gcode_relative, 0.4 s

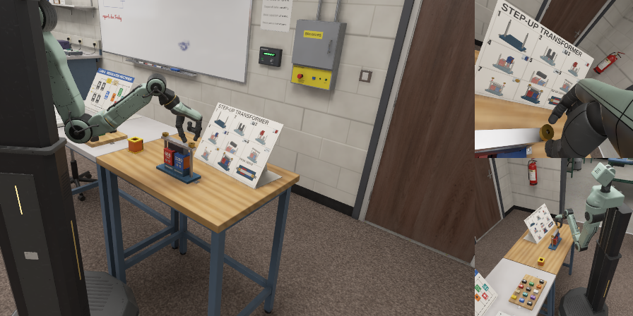R 171 -518 1076, 1 -4 -100, 30 -95 4, 15, tips 12 32 148, 24 78 150, 8 54 76, -13 52 68. Base. Camera -1127 -687 1569, 92 -2 -40, 1 -100 7

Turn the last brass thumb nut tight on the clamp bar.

G91 G1 X-15.1 Y45.9 Z55.8 A0.0 B0.0 C0.0 S38.6
M100 (thumb) 6.3 -12.7 0.3
M100 (index) -3.8 14.5 0.2
M100 (middle) 0.0 -0.6 10.9
M100 (ring) 0.1 -1.9 9.0
